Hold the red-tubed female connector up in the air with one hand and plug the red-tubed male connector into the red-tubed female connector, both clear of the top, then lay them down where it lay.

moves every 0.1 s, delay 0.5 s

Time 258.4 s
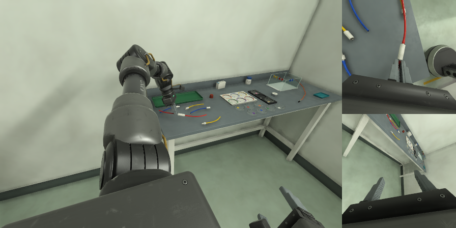C535 R562599293528541587541413528080e592534229 L507633438536592488483494402006e470542381

L500512501
hold
hold
hold
L500500500500499500500
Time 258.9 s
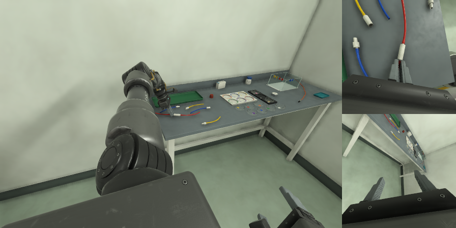C535 R562599293528541587541413528080e592534229 L502644449542591496492500400006e471556383

L500500500500499500526
hold
hold
hold
hold
hold
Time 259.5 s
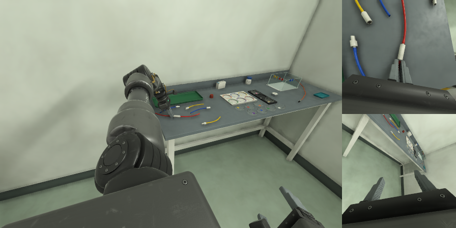C535 R562599293528541587541413528080e592534229 L502646449542591497493500400006e471559383

L500495499
L499487499
L497477498500500500540
L495472495500500500540
L495469493500501500540
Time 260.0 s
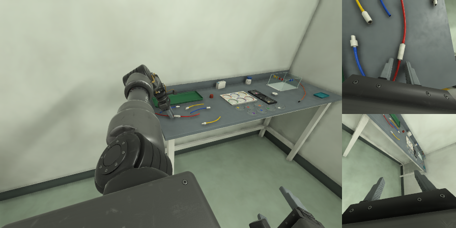C535 R562599293528541587541413528080e592534229 L502646449542591497493500400032e471559383

L494472490500501500533
L494476487
L494479485e483488494
L494482485
L495487486
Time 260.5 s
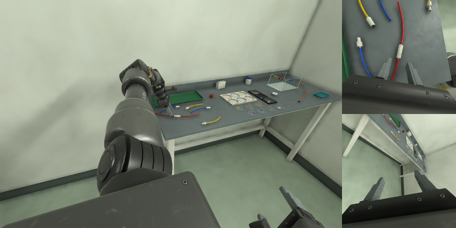C535 R562599293528541587541413528080e592534229 L501638448542591497494500400047e469553382

L496492490
hold
hold
hold
hold
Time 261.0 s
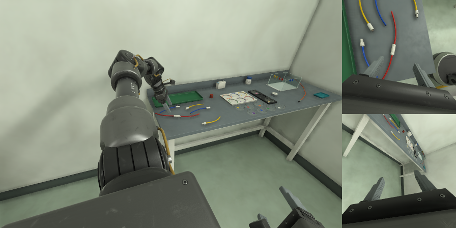C535 R562599294528541587541413528080e592534229 L498626443543590497493500400080e460546380

hold
hold
hold
hold
hold
